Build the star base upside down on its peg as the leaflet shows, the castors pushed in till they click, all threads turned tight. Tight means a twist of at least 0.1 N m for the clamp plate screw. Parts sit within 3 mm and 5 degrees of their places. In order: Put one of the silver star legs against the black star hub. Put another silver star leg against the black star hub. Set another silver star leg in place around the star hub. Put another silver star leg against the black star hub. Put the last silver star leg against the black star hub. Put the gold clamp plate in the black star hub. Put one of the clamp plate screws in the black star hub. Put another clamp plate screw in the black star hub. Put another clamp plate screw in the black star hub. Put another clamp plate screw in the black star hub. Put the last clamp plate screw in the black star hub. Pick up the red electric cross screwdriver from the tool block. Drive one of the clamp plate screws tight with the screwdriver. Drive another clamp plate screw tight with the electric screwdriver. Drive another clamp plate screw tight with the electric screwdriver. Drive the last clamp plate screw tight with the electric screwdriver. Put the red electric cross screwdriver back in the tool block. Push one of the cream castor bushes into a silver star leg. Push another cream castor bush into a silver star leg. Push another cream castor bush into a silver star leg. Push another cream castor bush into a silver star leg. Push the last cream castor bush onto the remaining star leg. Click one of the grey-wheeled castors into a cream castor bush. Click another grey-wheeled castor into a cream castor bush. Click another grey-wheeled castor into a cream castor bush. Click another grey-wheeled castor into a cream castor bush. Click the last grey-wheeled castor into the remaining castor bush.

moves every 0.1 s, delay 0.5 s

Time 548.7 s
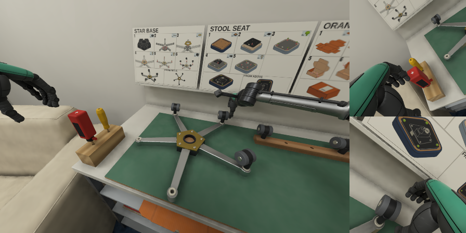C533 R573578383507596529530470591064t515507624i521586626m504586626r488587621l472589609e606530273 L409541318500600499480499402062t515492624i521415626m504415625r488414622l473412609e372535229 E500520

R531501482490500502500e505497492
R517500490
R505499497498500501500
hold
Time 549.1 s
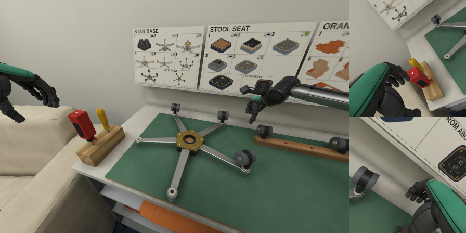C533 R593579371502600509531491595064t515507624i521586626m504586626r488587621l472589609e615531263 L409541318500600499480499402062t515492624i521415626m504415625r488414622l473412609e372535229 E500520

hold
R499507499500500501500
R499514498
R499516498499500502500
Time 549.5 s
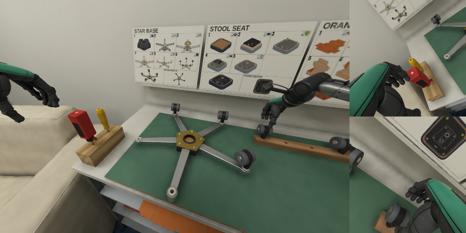C533 R606580363498600496531505595064t515507624i521586626m504586626r488587621l472589609e618531258 L409541318500600499480499402062t515492624i521415626m504415625r488414622l473412609e372535229 E500520

R499515499
R499514500
R499513500
R500512500
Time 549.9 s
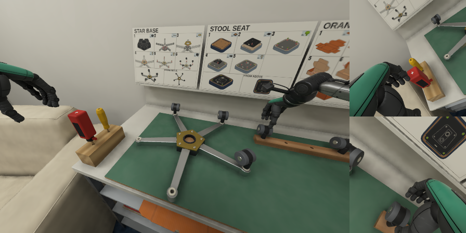C533 R606581363497600495531506595064t515507624i521586626m504586626r488587621l472589609e618531258 L409541318500600499480499402062t515492624i521415626m504415625r488414622l473412609e372535229 E500520

R500511499
R500507499
hold
hold
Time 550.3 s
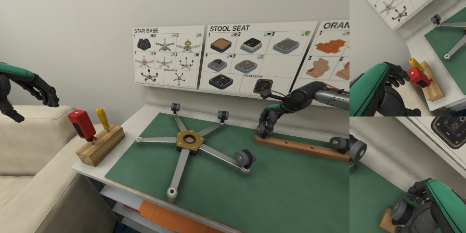C533 R605588362495600494531507595064t515507624i521586626m504586626r488587621l472589609e618533258 L409541318500600499480499402062t515492624i521415626m504415625r488414622l473412609e372535229 E500520

Rt500503500i500498500m500497500r500497500l500498500
Rt500505500i500496500m500495500r500495500l500495500
Rt500505500m500495500r500495500
Rt500505500i500496500m500495500r500495500l500496500
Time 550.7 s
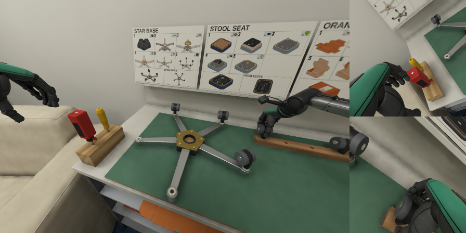C533 R605592362495600494531507595064t515507624i521586626m504586626r488587621l472589609e618535258 L409541318500600499480499402062t515492624i521415626m504415625r488414622l473412609e372535229 E500520

Rt500504500i500495500m500494500r500495500l500496500
Rt500504500i500495500m500494500r500495500l500495500
Rt500504500i500495500m500494500r500495500
Rt500504500i500495500m500499500r500495500l500496500
Rt500501500i500499500m500499499r500494500l500494500
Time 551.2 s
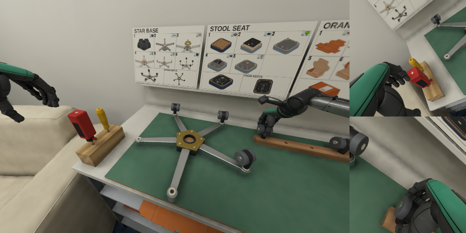C533 R605592362495600494531507595056t515511624i521582626m504581626r488582621l472584609e618535258 L409541318500600499480499402062t515492624i521415626m504415625r488414622l473412609e372535229 E500520

R500500500t501518497i500491498m500495498r500498500
Rt503535491i500483496m500490497r500496499
Rt504547483i499476493m500487496r500494499
R500499500t504545484i499477494
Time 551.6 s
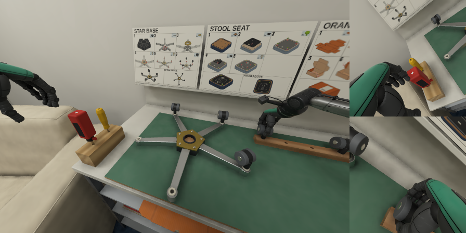C533 R605592362495600494531507595047t515514624i521577626m504576626r488577621l472579609e618535258 L409541318500600499480499402062t515492624i521415626m504415625r488414622l473412609e372535229 E500520

R500494500t504545482i499474493m500485496l500497500
R500488500r501494499
R500481500t502538487i500478495m501487497
R500479500t500534489i500480495m501489497r501495499
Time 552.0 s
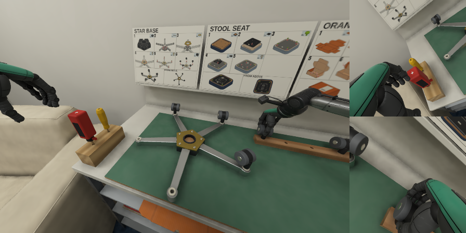C533 R605592362495600494531507595043t516517624i521575625m504574625r487575621l472573609e618535258 L409541318500600499480499402062t515492624i521415626m504415625r488414622l473412609e372535229 E500520

R500486500t501538486i500477494m501487496
Rt499532490i500481496m500489497r500496499
R500499500t500535489i500480495
Rt500539486i500477494m501487496r500495499
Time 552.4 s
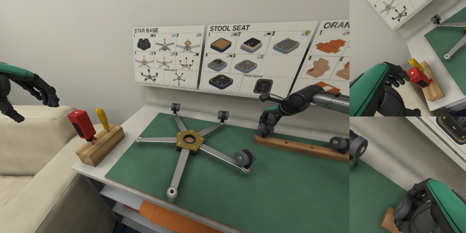C533 R605589362495600494531507595041t517518624i520576625m503574625r487574621l472571609e618534258 L409541318500600499480499402062t515492624i521415626m504415625r488414622l473412609e372535229 E500520

R500498500501500500500t502545483i500474493m501485496r501494499
R499493497505500498500
R498488494510500496500i499474493
R492484489514498495500t501545482
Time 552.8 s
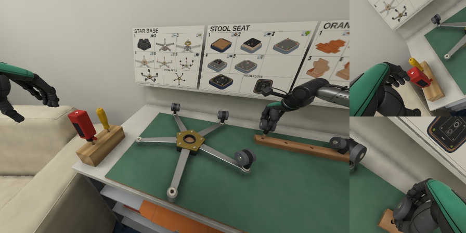C533 R605584362495600494531507595041t516518624i521575625m504574625r487574621l472570609e618533258 L409541318500600499480499402062t515492624i521415626m504415625r488414622l473412609e372535229 E500520

R483482485516496495500
R470484482511493497500
R458490479505489499500
R452495479500487499500e503497494
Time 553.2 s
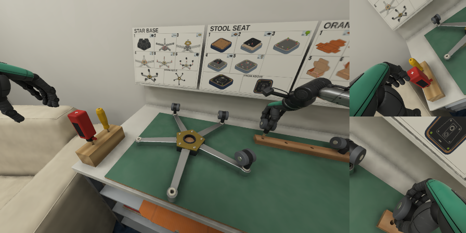C533 R605582361497600499531502595041t516518624i522575625m504573626r488574621l472570609e619533256 L409541318500600499480499402062t515492624i521415626m504415625r488414622l473412609e372535229 E500520

R451499480496487500500e499494501
R451499480495486500500
R450500479495486500500
R451500478495487501500
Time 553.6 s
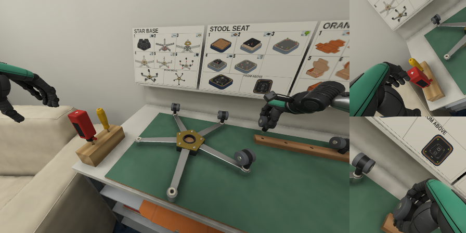C533 R595576356502598518523482596041t515518624i521575625m504573626r488574622l472570609e624535246 L409541318500600499480499402062t515492624i521415626m504415625r488414622l473412609e372535229 E500520

R452499478495487501500
R452499478495487500500e494491513
R452500477496487499500e492489515 Le500501500
R453499476496487499500
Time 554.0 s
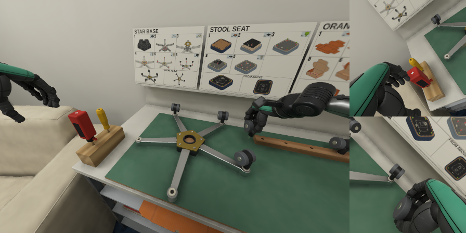C533 R574575346500599514503486599041t515518624i521575625m504573626r488574622l472570609e624534245 L409541318500600499480499402062t515492624i521415626m504415625r488414622l473412609e372535229 E500520

R454500475495487499500
R453498475496488500500
R454500473496488499500
R454499472496488499500e482486522
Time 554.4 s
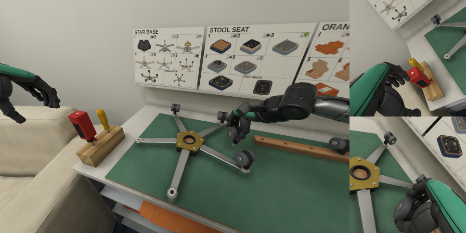C533 R553576337498600507484492598041t515518624i521575625m504573626r488574622l472570609e622533250 L409541318500600499480499402062t515492624i521415626m504415625r488414622l473412609e372536229 E500520

R454499472497488499500
R455499472497488499500
R455499471496488498500
R456500472496488498500e471487525
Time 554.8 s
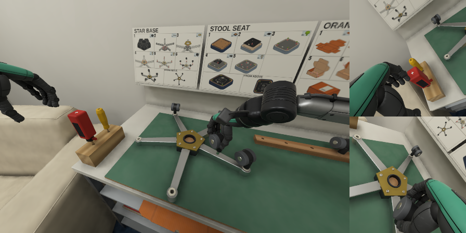C533 R533575325499600501466499594041t515518624i521575625m504573626r488574622l472570609e618528257 L409541318500600499480499402062t515492624i521415626m504415625r488414622l473412609e372535229 E500520

R458501473497489499500e470489523
R462504476497490500500e471492520
R469509480497492499500
R481515488498495500500
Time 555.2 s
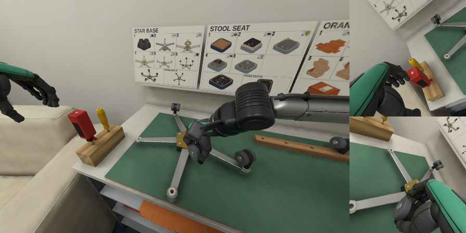C533 R514575312502600496449504586041t515518624i521575625m504573626r488574622l472570609e609523267 L409541318500600499480499402062t515492624i521415626m504415625r488414622l473412609e372535229 E500520

R491517494
R498512498500499500500
hold
hold
